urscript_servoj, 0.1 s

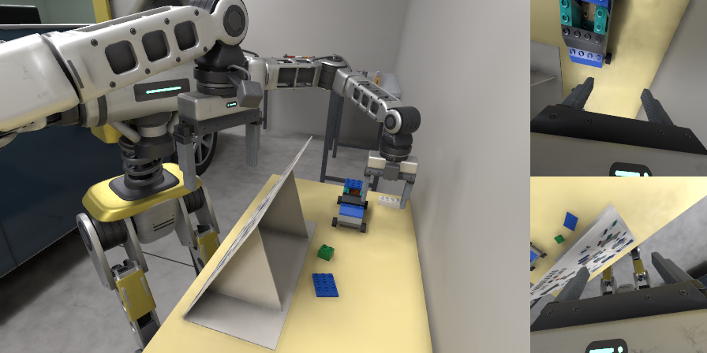R joints 100 22 -75 110 -75 103 -88, 340 -35 321, 0 0 -100, 0 -100 0, 110. L joints 89 70 -101 94 89 -78 140, 434 400 128, 0 0 -100, 90 44 0, 84. Torso joints 410. Base. Camera 690 -303 532, -62 64 -45, 71 70 3
servoj([1.7444, 0.3801, -1.3173, 1.9273, -1.3022, 1.8063, -1.5405]) # right
rq_move(0) # right
servoj([1.5483, 1.2299, -1.7611, 1.6453, 1.5473, -1.3606, 2.4453]) # left
rq_move(61) # left
set_torso([0.410])
set_base([0.000, 0.000, 0.0000])

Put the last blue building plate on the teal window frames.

servoj([1.5351, 1.1599, -1.7449, 1.6956, 1.5306, -1.3677, 2.4717]) # left
set_base([0.000, 0.000, 0.0003])
